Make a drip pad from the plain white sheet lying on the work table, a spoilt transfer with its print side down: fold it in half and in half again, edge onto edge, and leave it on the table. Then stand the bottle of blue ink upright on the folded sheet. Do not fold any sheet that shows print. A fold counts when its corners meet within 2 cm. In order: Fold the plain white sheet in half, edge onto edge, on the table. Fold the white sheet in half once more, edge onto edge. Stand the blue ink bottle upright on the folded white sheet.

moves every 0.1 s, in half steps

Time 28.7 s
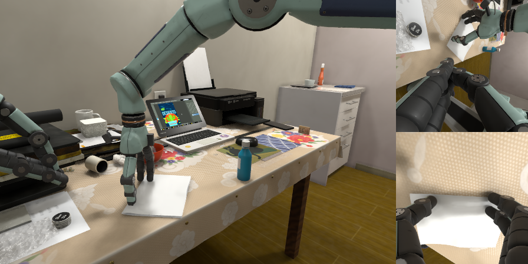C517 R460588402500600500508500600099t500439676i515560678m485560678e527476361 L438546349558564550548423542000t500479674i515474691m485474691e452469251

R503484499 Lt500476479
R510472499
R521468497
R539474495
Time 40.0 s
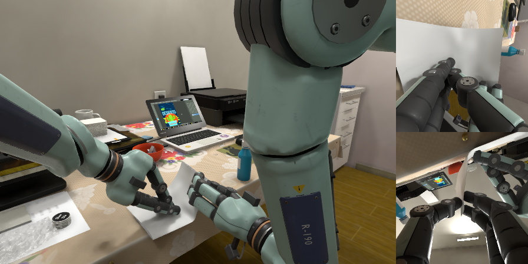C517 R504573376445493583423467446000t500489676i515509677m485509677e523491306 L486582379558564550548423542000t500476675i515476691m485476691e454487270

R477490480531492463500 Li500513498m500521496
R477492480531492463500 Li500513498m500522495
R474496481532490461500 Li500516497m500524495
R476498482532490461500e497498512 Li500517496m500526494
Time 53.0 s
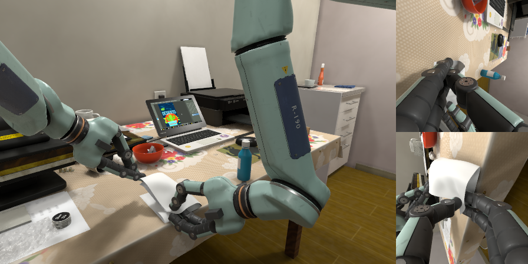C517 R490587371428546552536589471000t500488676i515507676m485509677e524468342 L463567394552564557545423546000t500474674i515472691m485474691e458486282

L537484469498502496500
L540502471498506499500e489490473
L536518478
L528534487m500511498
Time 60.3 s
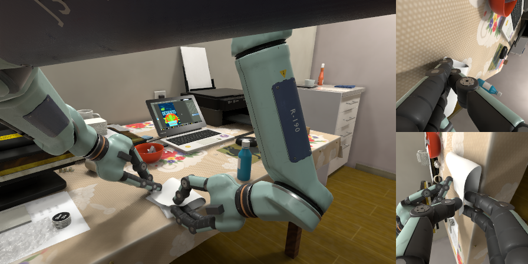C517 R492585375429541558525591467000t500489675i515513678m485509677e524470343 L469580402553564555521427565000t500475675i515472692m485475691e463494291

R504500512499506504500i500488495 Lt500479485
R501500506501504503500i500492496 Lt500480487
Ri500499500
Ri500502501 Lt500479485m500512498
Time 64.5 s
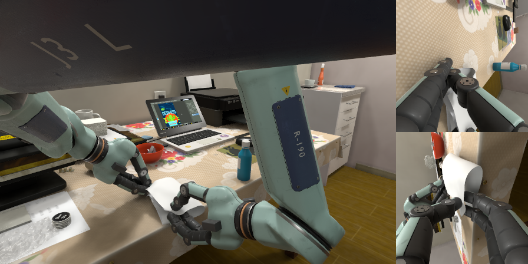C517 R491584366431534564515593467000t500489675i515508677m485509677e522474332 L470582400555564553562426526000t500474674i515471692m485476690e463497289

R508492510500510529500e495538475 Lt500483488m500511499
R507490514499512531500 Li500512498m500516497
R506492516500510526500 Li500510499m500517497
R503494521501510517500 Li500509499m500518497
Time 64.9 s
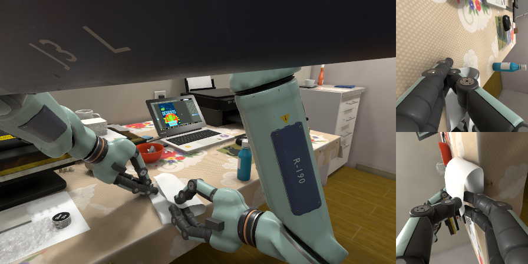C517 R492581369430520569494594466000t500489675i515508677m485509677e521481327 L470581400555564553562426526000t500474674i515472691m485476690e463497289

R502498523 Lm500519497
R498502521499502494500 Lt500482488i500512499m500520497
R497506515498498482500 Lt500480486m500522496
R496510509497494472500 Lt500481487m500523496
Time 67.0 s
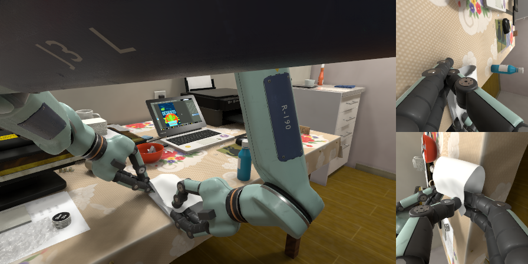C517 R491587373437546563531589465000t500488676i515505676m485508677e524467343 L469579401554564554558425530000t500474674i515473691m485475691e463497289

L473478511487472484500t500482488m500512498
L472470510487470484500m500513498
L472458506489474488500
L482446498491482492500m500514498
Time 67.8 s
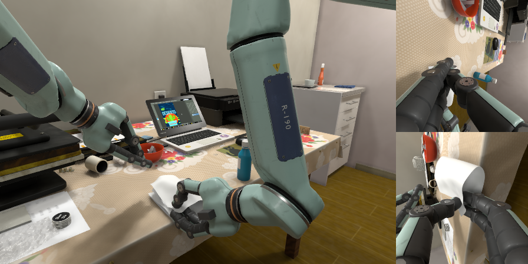C517 R491587373437546563531588465000t500488676i515505676m485508677e524467343 L467560399550565557543424548000t500474674i515473691m485474691e459480284

L553482470500512500500t500483485e490474472
L556504470501512498500t500481484i500511499m500513498
L550526471501510498500t500480482i500508499m500512498
L541540477500508500500i500509499
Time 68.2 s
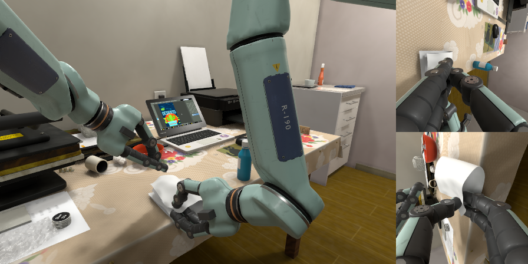C517 R491587373437547563531588465000t500488676i515505676m485508677e524468343 L478562393555564554546423545000t500476674i515472692m485475691e457477278

L530548484498506499500t500478480m500508499
L517550492t500478479m500510499
L507550497500502500500i500509499m500510499
L501548498t500479479i500508499m500509499
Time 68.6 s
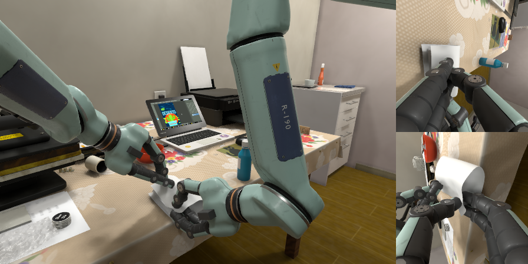C517 R491587373437547563531588465000t500488676i515505676m485508677e524467343 L481572391556564552547423544000t500477674i515473692m485475691e457482279

L498546499t500479482i500508499m500511499
L498536499t500477482i500508499
L500526500t500474480i500509499m500511498
L500514500t500474481
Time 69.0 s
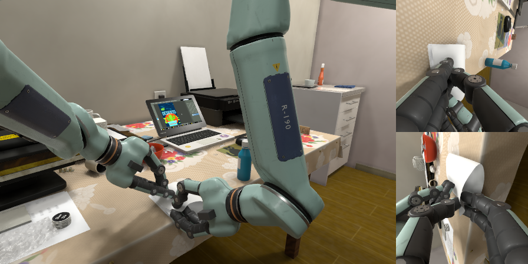C517 R491587373437547563531588465000t500489676i515505676m485507676e524467343 L481579391556564552547423544000t500477674i515473692m485476691e457488280

Lt500474480m500512498
L499502502t500478484i500513498
Lt500480485i500511499m500514498
Lt500479485i500513498m500511499
Li500515498m500512498
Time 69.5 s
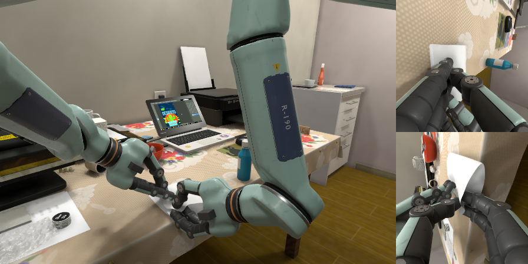C517 R491587373437547562531588465000t500489676i515505676m485507676e524468343 L481579391556564552547423544000t500476675i515472692m485475691e458489280

Lt500479486i500513498m500516497
Lt500480487i500512498m500519496
L497500498t500479486m500520496
L493500496t500480487m500517497
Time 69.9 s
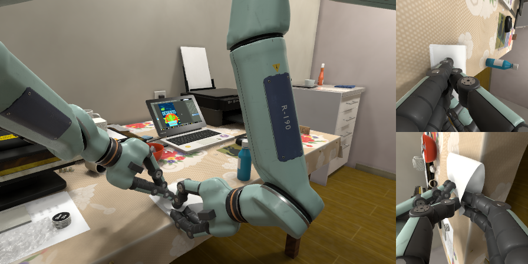C517 R491587373437547562531588465000t500489676i515505676m485507676e524468343 L481579391556564552547423544000t500477676i515473691m485475691e458489280

L491504496t500481488m500515497
L489508495
L491512496m500515497
L492512497
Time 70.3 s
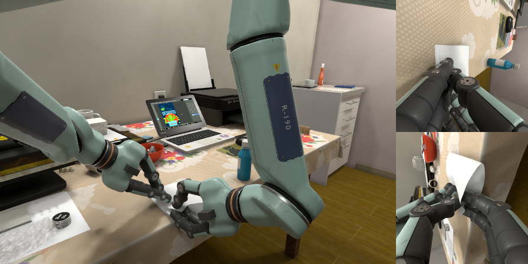C517 R491587373437547562531588465000t500489676i515505676m485507676e524468343 L479581390556564552547423544000t500477676i515473692m485474691e457490280

R501502503501502503500 L496510499
R501500503 L498510499i500513498m500516497
R501496503501502506500 L498510499i500515498m500518496
R502494501503502507500 Li500516497m500519496
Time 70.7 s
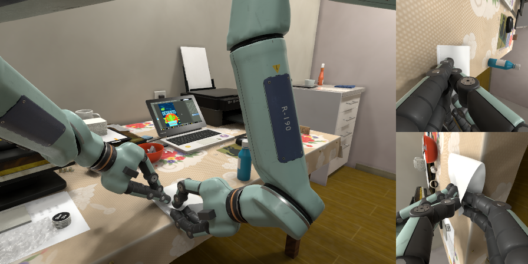C517 R491586373437545563529589465000t500489676i515507676m485508677e524468343 L479581389556564552547423544000t500477676i515474691m485475691e457491280

R500494500503502507500 Li500517497m500520495
R500494500e499504497 Lt500480487i500518496m500521494
Re501502503 Li500519495m500522494
Li500521495m500517495
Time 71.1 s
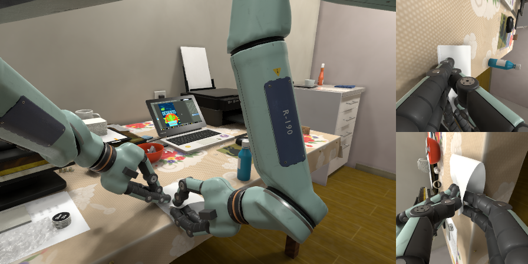C517 R491585373436543564526590466000t500489676i515508677m485508677e524469342 L478582389556564552547423544000t500476675i515475691m485478690e457491279

Lt500482488i500522494m500509498
Li500527492m500512498
Li500528492m500514498
Li500523495m500516497
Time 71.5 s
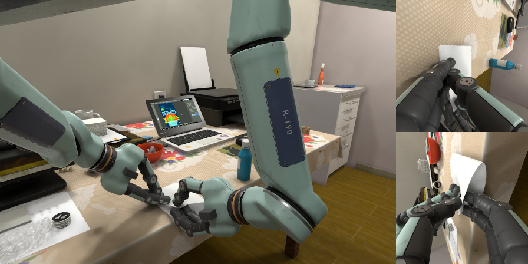C517 R491585373436543564526590466000t500489675i515509677m485508677e524469342 L478582389556564552547423544000t500475674i515477690m485477691e457491280

Li500516497
Rt500494501i500507501m500506501 Li500514498m500518497
Rt500491501i500512501m500510501 Li500513498m500519496
Rt500488501i500516501m500512501 L500506500i500514498m500521496
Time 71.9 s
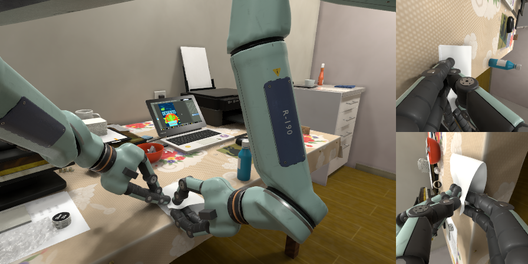C517 R491585373436542564526590466006t500484676i515513677m485513678e524469342 L478582389556564552547423544000t500475675i515476691m485476691e457491280

Rt500489500i500519500m500512500 L500506500i500516497m500523495
Rt500489500i500523501m500513500 Li500518497m500524495
Rt500489500i500527501m500517501 Li500520496m500526494
Rt500489500i500531501m500521501 Lt500482488i500521496m500528493
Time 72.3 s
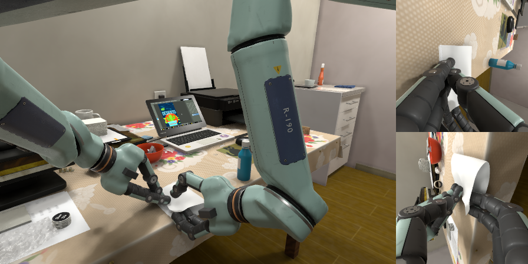C517 R491584373436542564526591467030t500471677i515522675m485523676e524468342 L478582389556564552547423544000t500476675i515476691m485477691e457491280

Rt500489500i500536501m500525501 Lt500482488i500521496m500529493
Rt500489500i500540501m500530500 Li500523495m500531492
Rt500489500i500544501m500534500 Lm500532492
Rt500488500i500550500m500539500 Li500525494m500533491
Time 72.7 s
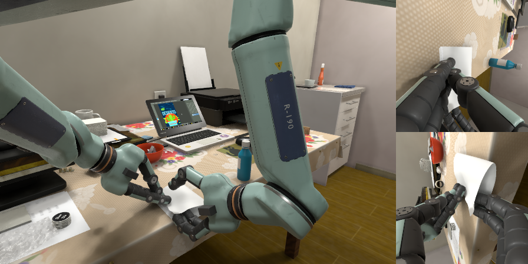C517 R491583373436542565526591467053t500457677i515532673m485534675e524467342 L479582389556564552547423544000t500476675i515477691m485478691e457491280

Ri500552499m500539500 Li500526493m500537489
Ri500550498m500539500 Li500527493m500539488
Ri500551497m500541499 Lm500540487
Ri500555496m500541499 Li500531491m500541486
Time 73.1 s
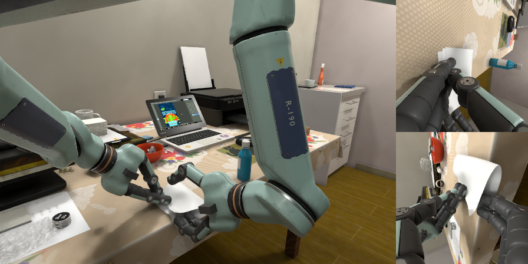C517 R491582373436542564526591467070t500449677i515540674m485542674e524466342 L479582389556564552547423544000t500477675i515478691m485479691e458491280

R502528504497502501500i500556496m500542499 Li500533491m500542486
Rm500532498 Li500534490
Ri500507499m500490502 Li500529492m500542485
Ri500469507m500473504 Li500525493m500543484
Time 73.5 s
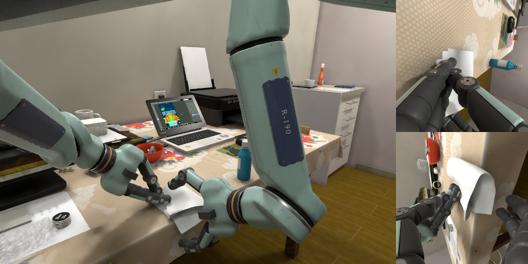C517 R491585373437543564526590466115t500449677i515592671m485580675e524469342 L478583389556564552547423544000t500477676i515479691m485481690e457491280

R501498498i500462507m500472503 Li500517496m500544484
Ri500469504m500483501 Li500509498m500546483
R500500500t500501500i500484501m500492500 Li500508499m500547482
Rm500495500 Lm500548481
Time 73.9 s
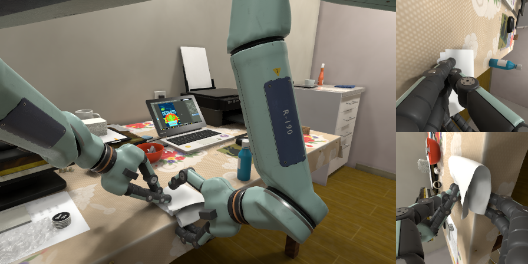C517 R491585373436543564526590466083t500448677i515556678m485553678e524469342 L478582389556564552547423544000t500477676i515478691m485481690e457491280

Rt500499500i500493500m500496500 Li500511498
Rt500499500i500493500 Li500514498m500545483
Ri500492500 Li500517496m500521495
Ri500492500 Li500516497m500511498
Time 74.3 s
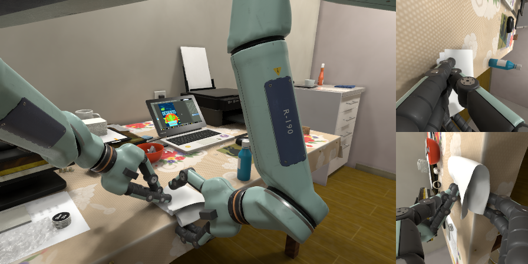C517 R492585373437543564526590465082t500448677i515554678m485551678e524469342 L479582390556564552547423543000t500477676i515477691m485480690e457491280

Ri500492500m500497501 Li500518496m500509498
R496496502i500491500 L500504500i500520496m500510498
R496494502i500491499m500498500 Li500521495m500512498
R497494501 Li500523495m500513498
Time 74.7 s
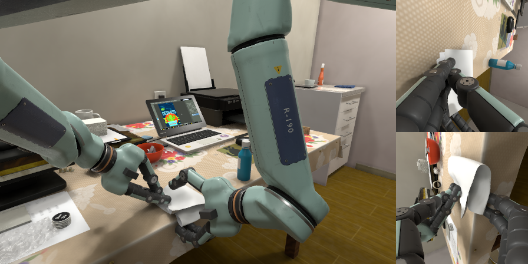C517 R492585373437543564526590465080t500448677i515552678m485550679e524468342 L479582390556564553547423543000t500476675i515477691m485477691e457491280

R500492500 Li500524494m500515497
R502490497i500493500 Li500525494m500516497
R505488492m500501500 Li500526493m500518496
R510480495494508506500 Li500528492m500519496
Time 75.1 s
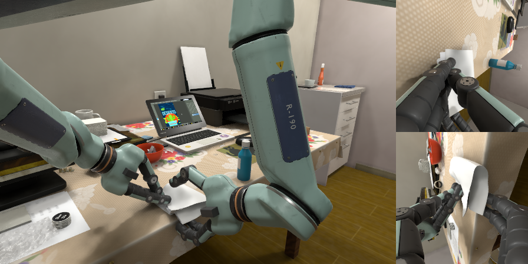C517 R492583372437543564526590466077t500448677i515546678m485549678e524467341 L478582390556564552547423544000t500476675i515478691m485478691e457491280

R516464505483520511500i500499500e513456523 Li500529492m500520495
R520446520473532516500i500501500m500501500e525426538 L500504500i500513497m500521495
R523432534462542521500i500502500e540400545 Li500507499m500522495
R524432537451550528500i500502500e554394564 Li500506499m500526493
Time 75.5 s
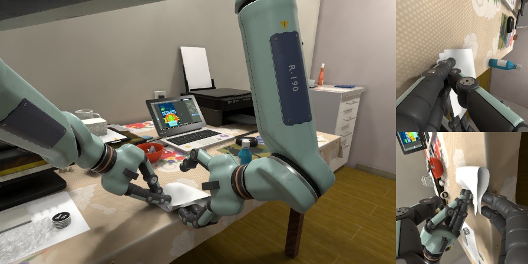C517 R497573375446548568507584446078t500448677i515546678m485550678e529452347 L479582390556564552547423544000t500476675i515477691m485479690e457491280

R519446536442556534500i500503500e566406586 Li500509499m500528493
R511464534437558538500i500503500e571428597 Li500511498m500529492
R503482528434560543500i500502500e571452604 Li500512498m500530492
R501496524432560546500e571470607 Li500514497m500528492
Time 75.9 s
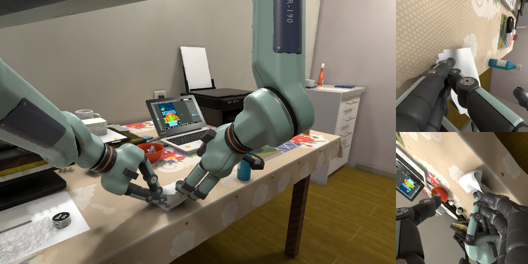C517 R500565382458565563459548423080t500448677i515550678m485551678e543437366 L478582390556564553547423543000t500476675i515477691m485480690e457491280

R499502523430558548500e576484607 Li500516497m500529492
R500502522432558546500e581490606 Li500517497m500527493
R502502523431562543500e585496601 Li500518497m500523494
R501502524430564538500e585500589 Li500520496m500525494
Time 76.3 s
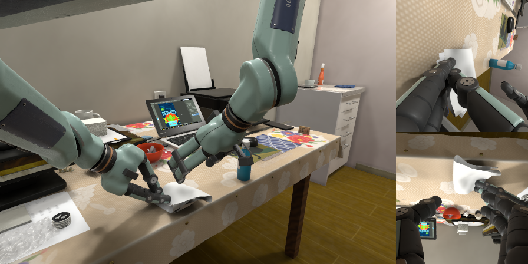C517 R500565386458578546420491441080t500448677i515550678m485551678e559434387 L478582390556564553547423543000t500476675i515478691m485479691e457491280

R501504524430568531500e582502575 Li500523495m500526493
R499504523430570523500e577504565 Li500527493m500513497
R499504523429572518500e573506557 Li500528493m500514497
R498504525428572515500 Li500529492m500519496
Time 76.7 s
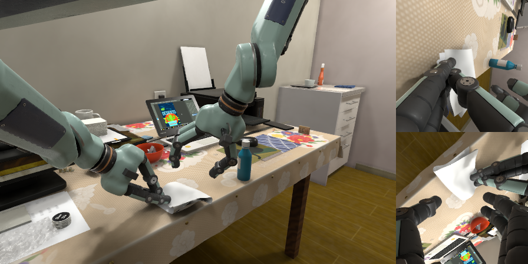C517 R501566390460588525409459501080t500448677i515550678m485551678e575435400 L478582390556564553547423544000t500476675i515478691m485479690e457491280

R496508524427570512500 Li500528493m500520496
R493510522434560509500e541514532 Li500530492m500522495
R489512517452542504500e522518524 Li500531492m500520495
R489512510468526498500e513526523 Li500532491m500521495
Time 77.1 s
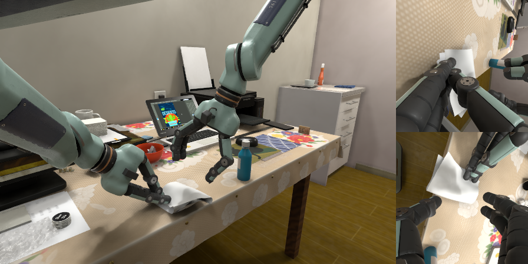C517 R500568394460592501425466556080t500448677i515550678m485551678e584437407 L478582390556564552547423544000t500477675i515479691m485479691e457491280

R487512506474518495500e519544534 Li500533490m500522495
R490514505474516495500e528560545 Li500537489
R491516506474516495500e533568548 Li500536489m500524494
R487528506473516494500e528590549 Li500537488m500526493
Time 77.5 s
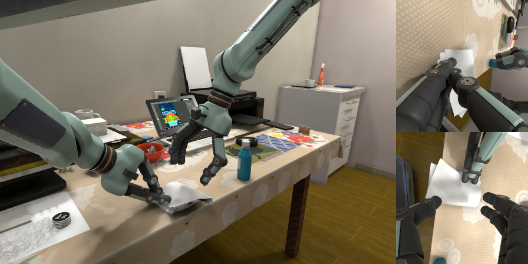C517 R497571395463592489432481571080t500448677i515550678m485551678e589448415 L478583390556564552547423544000t500477676i515479691m485479691e457491280

R482546505471516490500e516606544 Li500538488m500527493
R488554504478512493500 Li500540487m500528492
R494550501 Li500541486m500529492
R498538499 Li500542485m500530491
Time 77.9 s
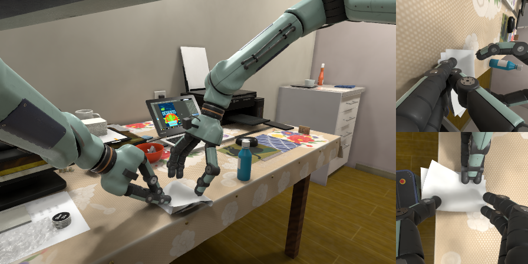C517 R495580396466591478437495578081t500447677i515550678m485551678e590465421 L478583390556564552547424544000t500477676i515480690m485480690e457491280

R500530500500500500500 Li500543485m500531491
R499524502t500502500 Li500544484m500532490
R499522502t500503500 Li500545483m500533490
R500516500 Li500523494m500534489
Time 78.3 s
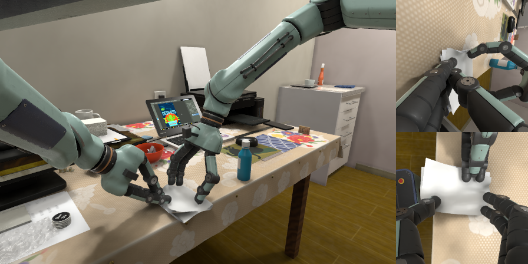C517 R495586396466591478437495578081t500447677i515551678m485550678e589469422 L478583389556564552547424544000t500477676i515481690m485481690e458491280

R500512500t500503500 Li500512497m500535489
R498508503t500503500 L497500505m500536488
R495508508 L492502509i500513497m500523494
R486508517t500503500 L486502517i500513498m500511498
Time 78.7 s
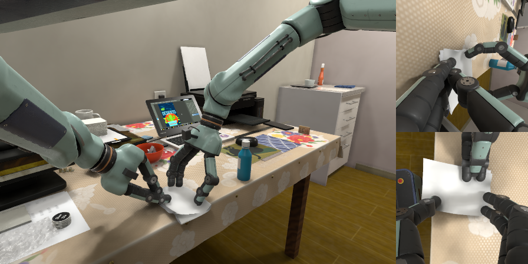C517 R494586396466591478438496578081t500447676i515551678m485551678e589471422 L478583390556564552547423544000t500477675i515479690m485480690e458492281

R480508527t500503500 L481502526i500514497m500507499e510522521
R476506532t500504500 L475502531i500516497e515522529
R475506534 L474504533i500519496m500510498e518522531
R481506528 L478504526i500520496m500512498e515520531
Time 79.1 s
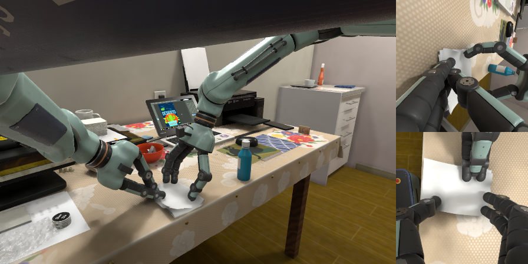C517 R490586402466591478437496578081t500447676i515550678m485550678e588475422 L474582396556564552547423544000t500476675i515477691m485478691e461496286

R487506520t500504500 L485504519i500522495m500513498e512516522
R492506512 L491504511i500524494m500519496e507506514
R496506507 Li500526494m500516497
Rt500504500 Li500527493m500519496
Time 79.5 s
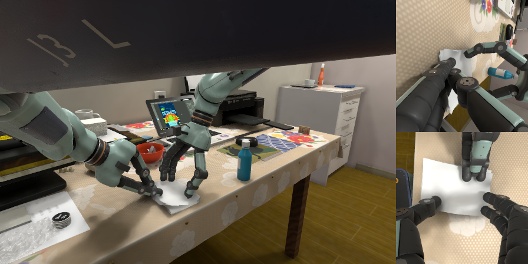C517 R488586404466591478437496578080t500447676i515551678m485550678e587477422 L472582399556564552547423544000t500476675i515478691m485478691e463497289

Rt500505500 Li500528493
Li500530492m500520495
L497502501i500531491m500521495
L499496502i500533491m500523494
L500488500i500534490
L504476498i500526493m500518496
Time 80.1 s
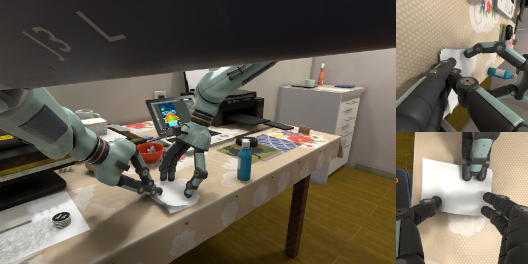C517 R488587405466591478437495578080t500448677i515551678m485551678e587477422 L472581399556564552547423544000t500476675i515479691m485479690e462496289

Rm500499501 L507468490i500512498m500512498
L517464478i500508499m500510498
L529466464i500507499
Rm500499500 L536474449i500510498m500511498
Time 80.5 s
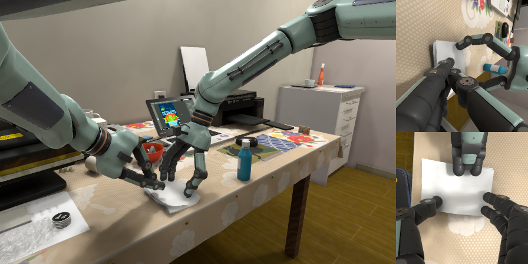C517 R488587405466591478437495578078t500450677i515551678m485551678e587476422 L475575394556564552547424544000t500475675i515475691m485477691e459488283

Rt500502500 L538484441t500483488i500510499m500511499
L533500445t500483487i500512498
Rm500498500 L524514456t500484487m500509499
Rt500501500 L515526474t500483486i500513498m500508499e492520480
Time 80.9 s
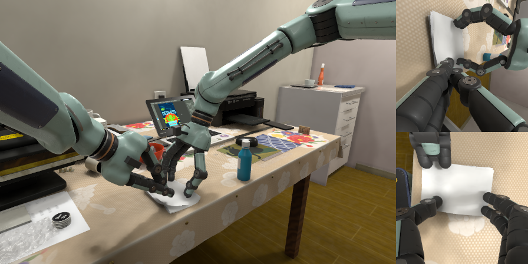C517 R488587405466591478437495578079t500450677i515551678m485551678e587477422 L482574383555564553547424544000t500477675i515475691m485476691e455482272

R500504500 L507532490t500481484m500507499
R500498500 L502536497t500480483i500511499m500506499
R501490498 L500534500t500475478
R507480497t500500501 L500524500t500475479
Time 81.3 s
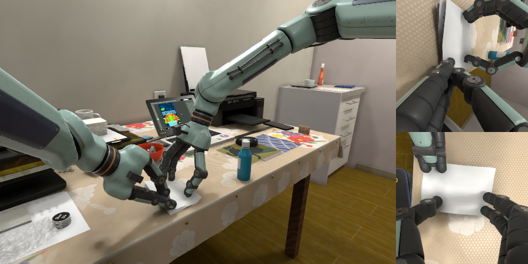C517 R488586405466591478437495578078t500450677i515551678m485550678e587476422 L483581382556564552547423544000t500478674i515476691m485476691e454487271

R512478493t500499500m500500501 L500514500t500478483i500511498m500507499
R521484490500498500500m500501500 Li500512498m500508499
R523496491t500499500 L500506500t500477483i500513498m500509498
R520508492t500499500 Lt500478485i500515498m500510498
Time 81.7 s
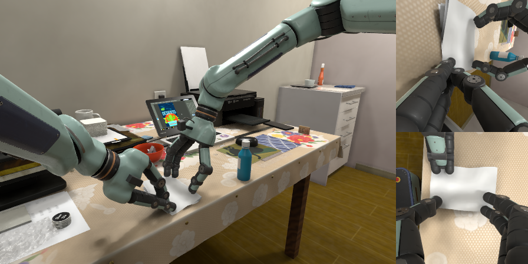C517 R491583403466591478437495577079t500449677i515551678m485550678e590472422 L483582381556564552547423544000t500478675i515477691m485477691e454488272

R513516494 Li500517497m500512498
R506518499 Lt500478485i500518496m500513498
R500518500 Lt500479485i500519495m500514497
R500514500 Li500520495m500515496
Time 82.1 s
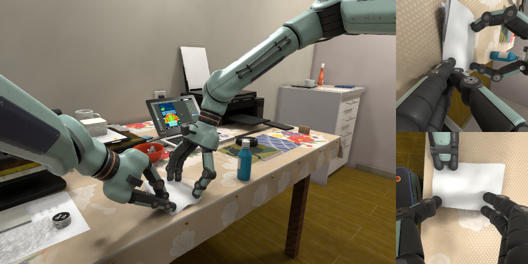C517 R493586402466591478437495577080t500448677i515551678m485551678e591473423 L483582381556564552547423544000t500478676i515479691m485478691e454488272

R500512500 Lt500478486i500521494m500516495
Lt500479486i500513497m500517495
hold
Lt500483489i500516497m500515495
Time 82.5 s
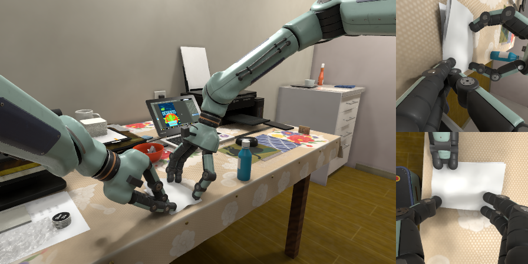C517 R493587402466591478437495577080t500448677i515551678m485550678e591474423 L483582381556564552547423544000t500475675i515478690m485479690e455489272

L500502500i500517497m500518494
Li500519496m500512498
Li500521496m500508499
Li500522495m500507500
Li500524495
Li500521495m500509499
Li500522495
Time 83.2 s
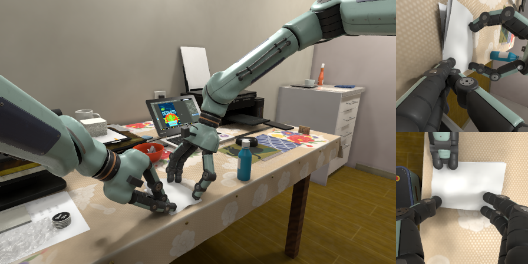C517 R493587402466591478437495577080t500448677i515551678m485550678e591474423 L483582381556564552547423544000t500475675i515478691m485478691e454489272

R500500500i500499500m500500501 Li500524494m500511498
R500488500t500501500m500499501 Li500525494m500512498
R500464500 Li500526493m500514498
R498434499m500499500 Li500527493m500515497
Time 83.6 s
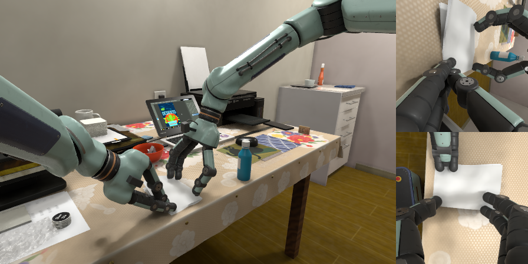C517 R493584402466591478437495577079t500449677i515550678m485550679e591472423 L483582381556564552547423544000t500476675i515479691m485478691e454489272

R503414502 Li500529492m500518496
R516406505502498497500 Li500515497m500520496
R532408514504498493500e529420485 Li500511498m500520496
R551416521506500487500e531418482 Li500512498m500522495
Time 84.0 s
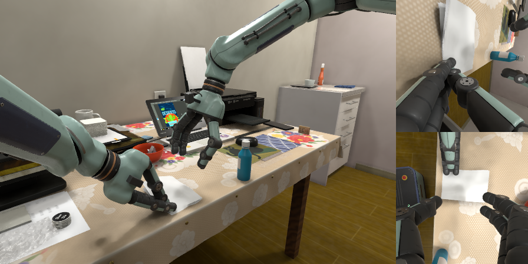C517 R498562404469593480437495577078t500449677i515550678m485549678e597457421 L483582382556564552547423544000t500476675i515478691m485478691e455489272

R567432529509502482500 Li500514497m500526494
R581448537511502479500 Li500516497m500527493
R591466540513500477500 Li500518496m500529493
R597482542513500477500 L500502500i500519496m500530492
